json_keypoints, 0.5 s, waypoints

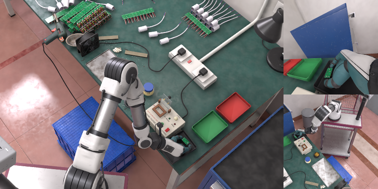R 577 -508 19, 58 -53 -62, -67 -74 0, 27, tips 15 18 125, 15 77 125, 6 44 74, -10 40 66. Camera -80 -309 1592, 49 2 -87, 9 -100 3
{"arm": {"points": [507.5, -445.1, 93.5, 593.1, -490.9, 19.1, 561.2, -526.0, 19.1], "thumb": [15.0, 17.7, 124.7], "index": [15.2, 76.5, 125.4], "middle": [6.2, 43.7, 74.3], "ring": [-9.9, 40.2, 66.1]}}

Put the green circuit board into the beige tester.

{"arm": {"points": [507.6, -445.2, 93.6, 584.4, -500.7, 19.1, 570.2, -516.3, 19.1], "thumb": [16.2, 31.6, 122.8], "index": [16.2, 63.3, 123.5], "middle": [6.2, 43.7, 71.3], "ring": [-9.9, 40.2, 63.1]}}
